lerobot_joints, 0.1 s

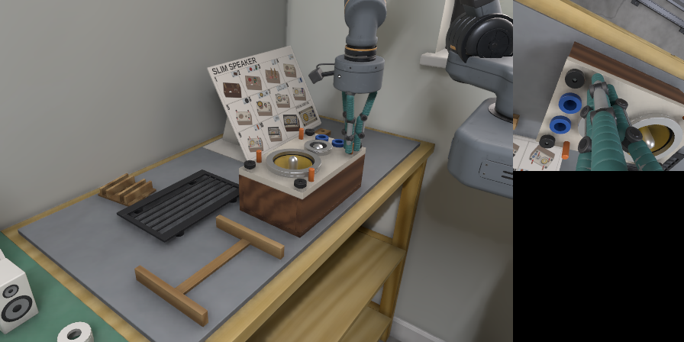R joints 32 -68 17 141 -8 26 144, 383 51 138, -1 -2 -100, -92 39 0, 10. Torso joints 857. Base. Camera 23 860 524, 55 -70 -47, -79 -62 0
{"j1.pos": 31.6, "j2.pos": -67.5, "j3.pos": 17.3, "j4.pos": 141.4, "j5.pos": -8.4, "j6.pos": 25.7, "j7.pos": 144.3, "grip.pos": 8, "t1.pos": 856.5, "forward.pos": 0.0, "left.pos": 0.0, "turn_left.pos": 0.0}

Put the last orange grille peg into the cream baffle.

{"j1.pos": 31.8, "j2.pos": -67.6, "j3.pos": 17.5, "j4.pos": 141.6, "j5.pos": -8.4, "j6.pos": 25.3, "j7.pos": 143.9, "grip.pos": 19, "t1.pos": 856.7, "forward.pos": 0.0, "left.pos": -0.1, "turn_left.pos": 0.0}
